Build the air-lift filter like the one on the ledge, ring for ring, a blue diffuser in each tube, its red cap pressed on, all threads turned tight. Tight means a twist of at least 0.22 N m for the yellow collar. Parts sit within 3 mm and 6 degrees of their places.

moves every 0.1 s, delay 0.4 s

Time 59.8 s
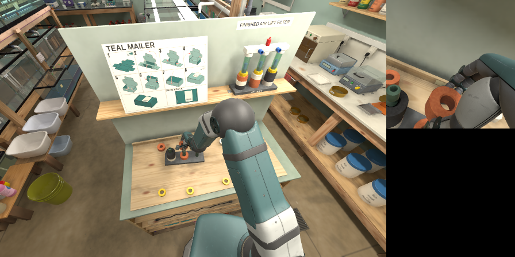C550 R486691378469595506494491599047t516515625i521577626m503577626e523566310 E514549

R501515500
R501524500
R500532500
R500535500
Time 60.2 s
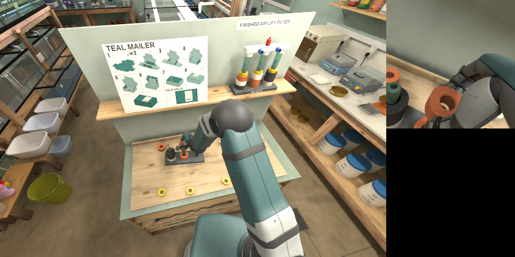C550 R486694378469595506494492599047t516515625i521577626m503577626e523568312 E514549

R500533500
R501526499
R501518500
R501509500
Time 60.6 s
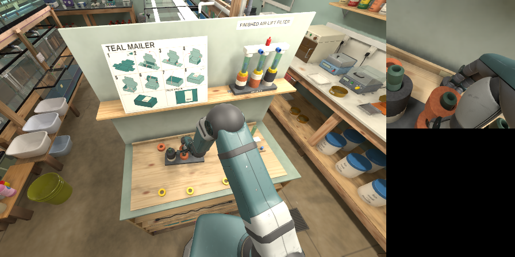C550 R486704378469595506494492599047t516514624i521576625m503576626e521574315 E514549

hold
hold
hold
R500500500
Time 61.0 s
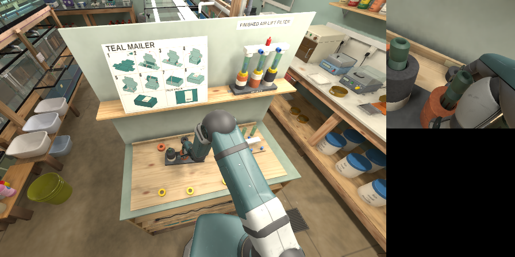C550 R486714378469595506494492599047t516514624i521576625m503576626e519584320 E514549

Rt500516498i499490499m501494499
Rt500501500i500499500m500499500
Rt500498500i500502500m500502500
Rt500496500i500504500m500504500
Rt500492500i500510500m500511500
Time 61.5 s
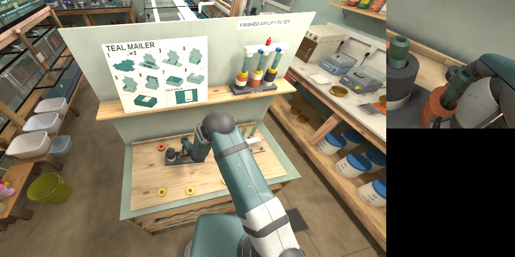C550 R486714378469595506494491599047t516514624i521576625m503576626e519584320 E514549

Rt500490499i500513499m500511499
Rt500494500i500508500
Rt500499500i500502500m500503500
hold
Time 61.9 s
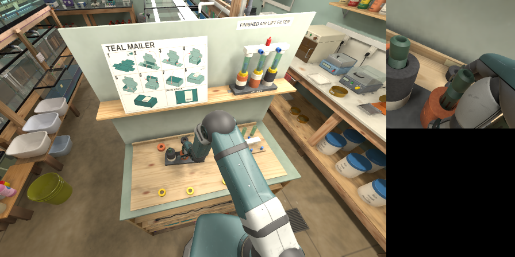C550 R486714378469595506494491599052t516511625i521579626m503579626e519584320 E514549

Rm501499500
R502494499
R504482497
R517479496500502499500
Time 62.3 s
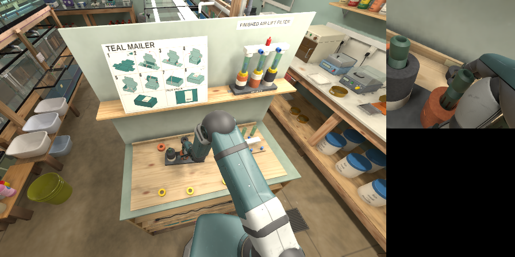C550 R486714378469595506494491599070t515504625i521589626m503589626e519584320 E514549

R537488497500505498500
R551498502499508498500
R555502510499509497500
R555503515499509497500
R555504519499509497500
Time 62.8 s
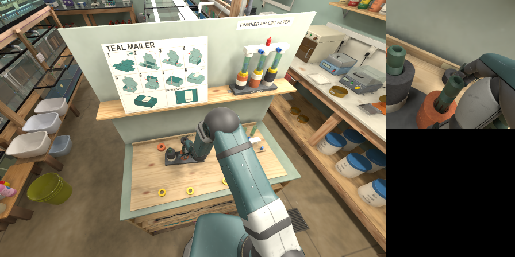C550 R489709377469595507495491600068t516505625i521588626m504588625e521579318 E514549

R555504522499508497500
R554504524499508496500
R553504525499508497500
R553504526499508497500
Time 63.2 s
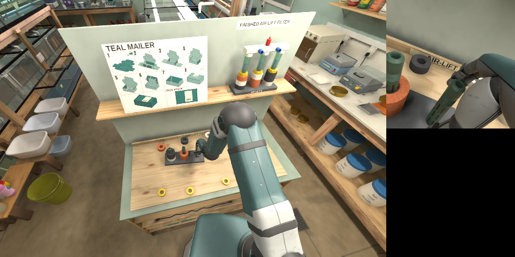C550 R510709381474596509507492599068t516505625i521588626m504588625e532577321 E514549

R551504527499507497500
R549504528499506497500
R544504525499505497500
R535502519499504498500
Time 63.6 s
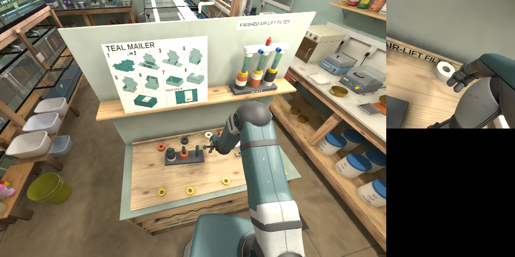C550 R532710390479597511518493598068t516505625i521588626m504588625e544580324 E514549

R523501512
R511500506500501499500
hold
hold
